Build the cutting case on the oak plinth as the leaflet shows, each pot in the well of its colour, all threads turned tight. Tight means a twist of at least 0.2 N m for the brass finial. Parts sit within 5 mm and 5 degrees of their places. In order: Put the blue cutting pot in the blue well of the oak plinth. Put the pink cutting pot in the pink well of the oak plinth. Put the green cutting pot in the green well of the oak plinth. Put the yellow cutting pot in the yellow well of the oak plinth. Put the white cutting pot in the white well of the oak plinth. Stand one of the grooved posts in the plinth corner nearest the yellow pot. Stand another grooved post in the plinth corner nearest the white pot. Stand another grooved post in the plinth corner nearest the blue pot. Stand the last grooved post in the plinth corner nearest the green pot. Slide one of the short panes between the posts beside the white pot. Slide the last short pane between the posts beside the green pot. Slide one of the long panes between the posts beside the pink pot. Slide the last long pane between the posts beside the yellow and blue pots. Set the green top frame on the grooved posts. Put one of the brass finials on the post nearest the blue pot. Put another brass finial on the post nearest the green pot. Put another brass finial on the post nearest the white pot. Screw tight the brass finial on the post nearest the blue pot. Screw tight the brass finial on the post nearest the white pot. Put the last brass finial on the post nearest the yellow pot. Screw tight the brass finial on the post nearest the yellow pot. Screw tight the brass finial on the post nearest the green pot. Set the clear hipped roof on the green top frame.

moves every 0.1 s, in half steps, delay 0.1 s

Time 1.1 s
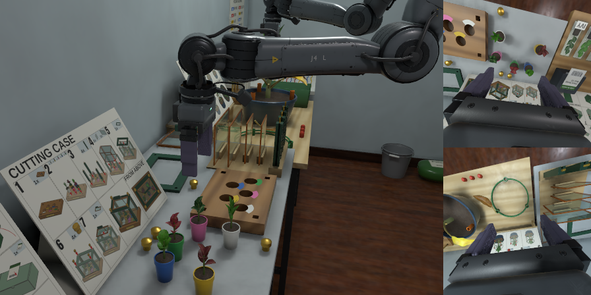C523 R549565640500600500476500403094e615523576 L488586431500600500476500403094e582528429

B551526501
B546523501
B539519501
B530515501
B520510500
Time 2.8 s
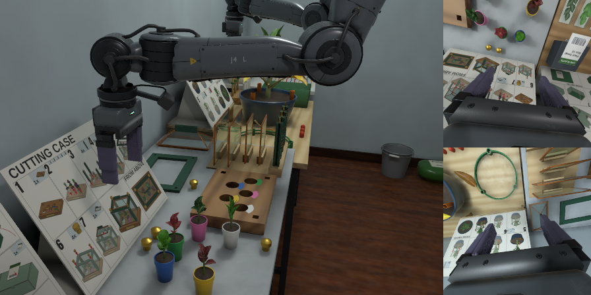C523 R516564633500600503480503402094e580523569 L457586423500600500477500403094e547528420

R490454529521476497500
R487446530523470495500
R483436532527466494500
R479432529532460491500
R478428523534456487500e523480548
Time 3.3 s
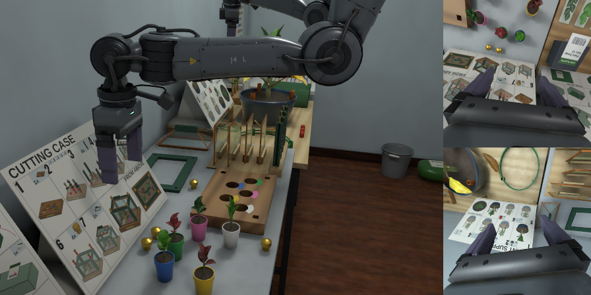C523 R513550641501597524505524403094e583521576 L457586423500600500477500403094e547528420

R477424517535452483500e527474552
R476424509537448479500
R476428500540444476500
R475434492541440470500
R476438486541438466500
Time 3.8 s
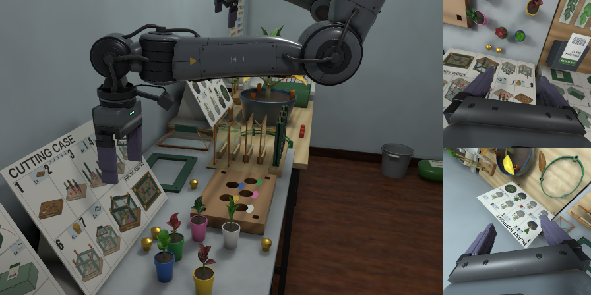C523 R506529644497582556554549431094e590513590 L457586423500600500477500403094e547528420

R479446481542438462500e536450560
R483458477543438458500
R490470472543436454500
R499486464542436450500
R510504457541436443500
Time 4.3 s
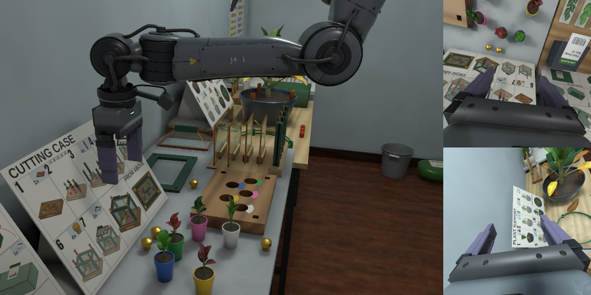C523 R501516639482557580594533498094e599499606 L457586423500600500477500403094e547528420

R514520447537434441500
R502534430525434451500
R477544408506438471500
R456546390490446486500
R453544380479452495500e467484507
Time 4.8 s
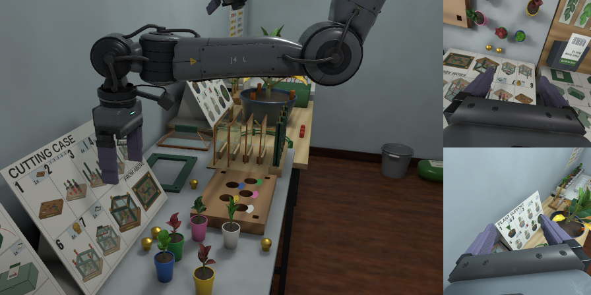C523 R501522621454547575579483558094e605480617 L457587423500600500477500403094e547528420

R464544377474456496500e463480505
R479544384473460492500e465480505
R496546388473462488500e469480504
R511544397474466484500e469476504
R526544409475470480500e471474504
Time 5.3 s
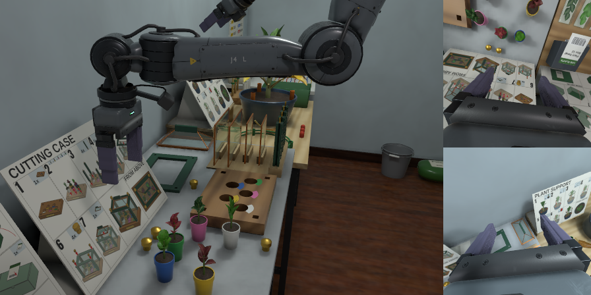C523 R495535588435564540548494588094e596475619 L457586423500600500477500403094e547528420

R538542421477474476500e473472504
R552542435480478473500e477472503
R559538446482482471500e477472503
R565536459484484469500e481470503
R569530470486488470500e486472502
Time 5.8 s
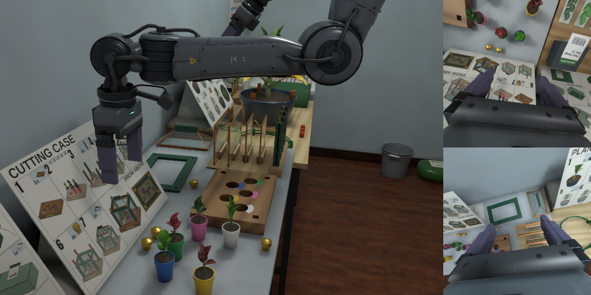C523 R507547568446584511526503597094e590467620 L457587423500600500477500403094e547528420

R572524480490492470500e486474500
R572522489493496469500e486476502
R570518494494498471500e486474500
R567512500496498473500e492476501
R562508505498500475500e492478499
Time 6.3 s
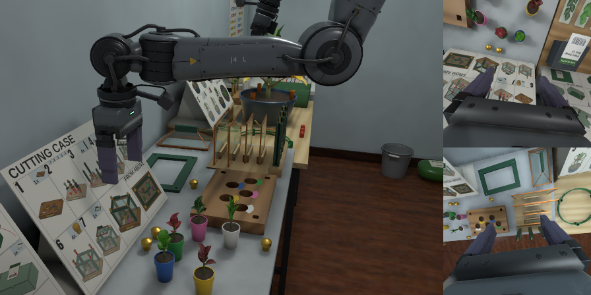C523 R528554564472596500520506598094e587460621 L457586423500600500477500403094e547528420

R557506509500502476500e492482501
R551504508501502478500e490484501
R544502506501502482500e494486501
R537500508500502486500e500490500
R529498508500502488500e500490500
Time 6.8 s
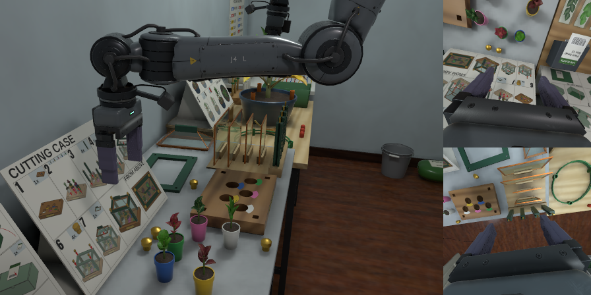C523 R543556565493600500522502598094e586455621 L457586423500600500477500403094e547527420

R521498505501502490500e494490501
R512500504
R504500501500500498500
R502500500
hold
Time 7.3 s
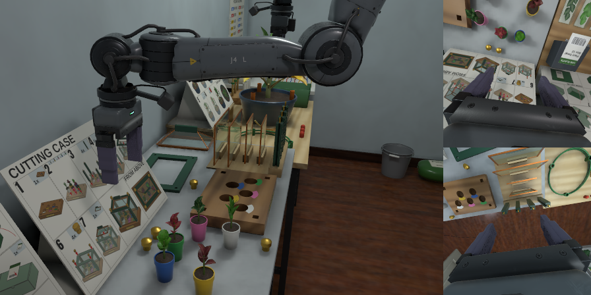C523 R548555567500600500523500597094e586453621 L457586423500600500477500403094e547528420

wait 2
L498498502500502502500
L491496507497506504500
L482494513495512505500
L473490520495520509500
L465486529492526513500
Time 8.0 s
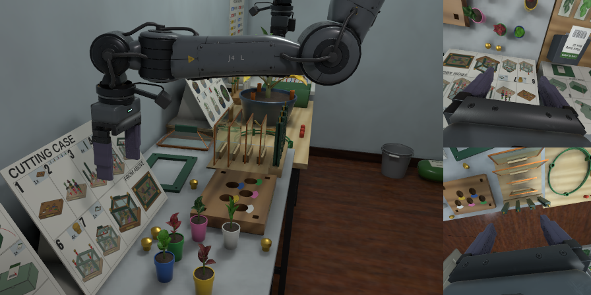C523 R548555567500600500523500597094e586453621 L454585425497600498470497405094e546527420

L460484537490532515500
L455482544487538518500
L454480552487542520500
L454480562485548520500
L455484568483554522500
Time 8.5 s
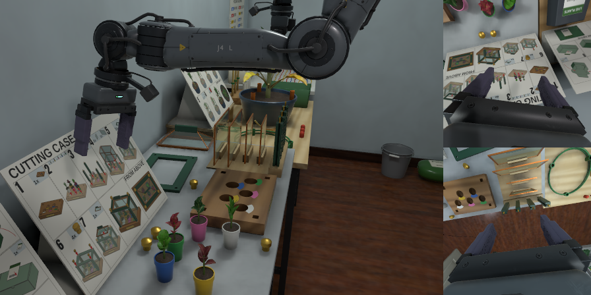C523 R548555567500600500523500597094e586453621 L442581437478597491441479422094e542526417

L463488575483558522500
L468488578483560522500
L468486580482562524500e468480473
L476492577484566524500e461472460
L492502568489566519500e463468452
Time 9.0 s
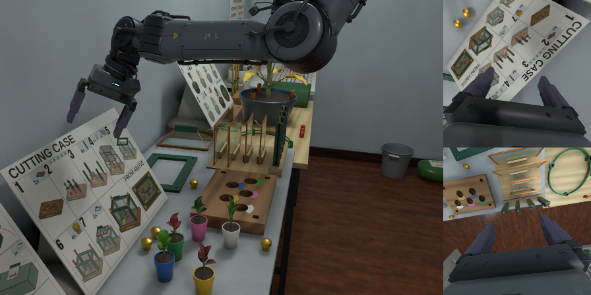C523 R548555567500600500523500597094e586453621 L432577459453588494417453471094e534521412

L515516551492566511500e462462446
L532522531496562501500e458454439
L535506521496556497500e454446445
L529486523494550499500e452442454
L530482515494544499500e453438463
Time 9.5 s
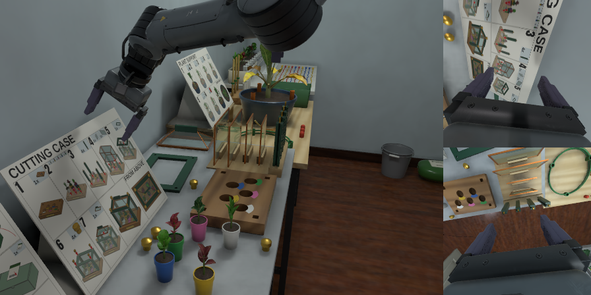C523 R548555567500600500523500597094e586453621 L438579470450585517419447525094e522509398

L537494495491540495500e459436464
L545504472488536488500e463436464
L549512453486530484500e471438463
L554516435485524482500e477440462
L556518421483520479500e483442465
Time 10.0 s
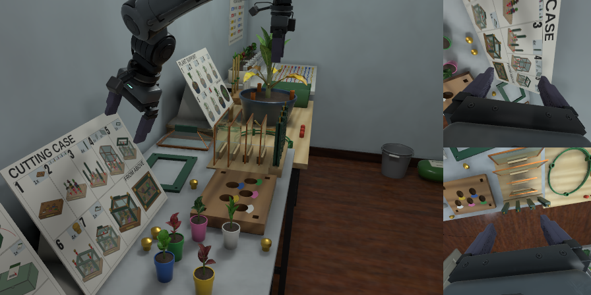C523 R548555567500600500523500597094e586453621 L449580463464591522429458556094e511492387

L555516413483516479500e489446464
L554514409483510477500e493450467
L554512409485506478500e494456471
L551508415485502480500e498460473
L548506420487500480500e499466480
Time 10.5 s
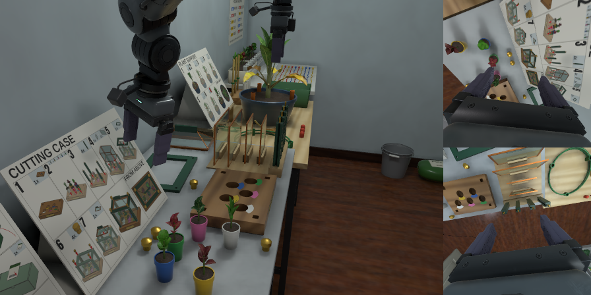C523 R548555567500600500523500597094e586453621 L465584439485598510430482569094e509478378

L543502430489500482500e501470482
L535500439490500486500e502476484
L529500454492498489500e502482488
L521500467495498491500e501488492
L513500482497500495500
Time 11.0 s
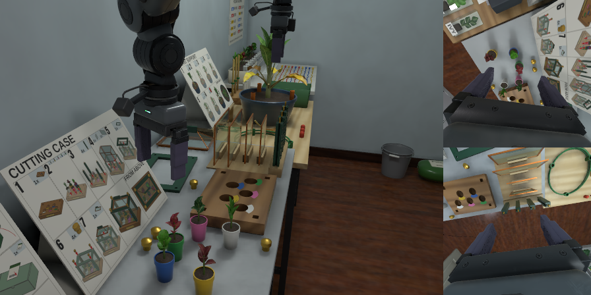C523 R548555567500600500523500597094e586453621 L475584422498600501428498569094e509471372

L505500493498500498500
hold
hold
hold
R500506500e500506500 L500506500e498506502
R500520500e500520500 L500520500e498518502
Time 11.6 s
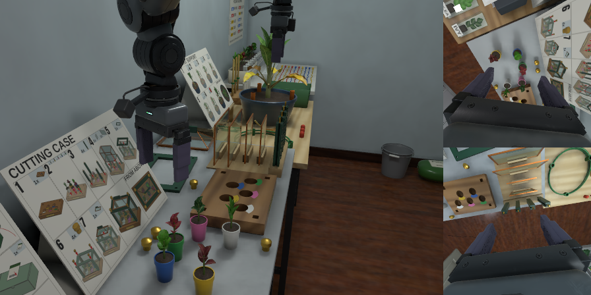C523 R548555567500600500523500597094e586453621 L476584420500600500428500569094e509470372

R502534500e500534500 L500534500e500534500
R500546500e500544500 L500544500e500544502
R500552500e498546500 L500550500e499548504
R500548500e498542500 L500548502e499546504
R500540500e500540500 L500542502e500540502
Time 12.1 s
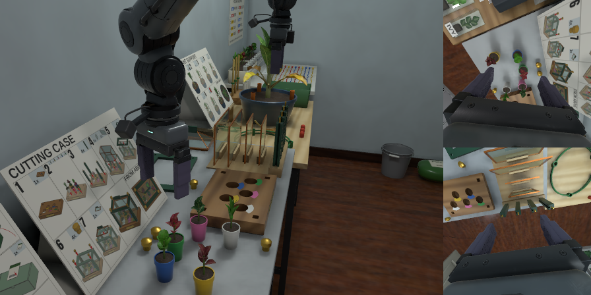C523 R548566567500600500523500597094e585462621 L476595420500600500428500569094e509479372

R500534500e502536500 L500534500e500536500
R500534500e502534500 L500532498e500534498
R500534500e500534500 L500532500e500534498
R500534500e500536500 L500534500e500536500
R500530500e502534500 L500530500e500532498
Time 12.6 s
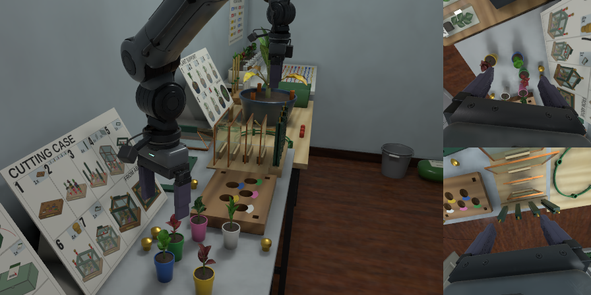C523 R548576567500600500523500597094e585473621 L476605420500600500428500569094e509490372

R500518500e504524501 L500518500e501524496
R500504500
hold
hold
hold
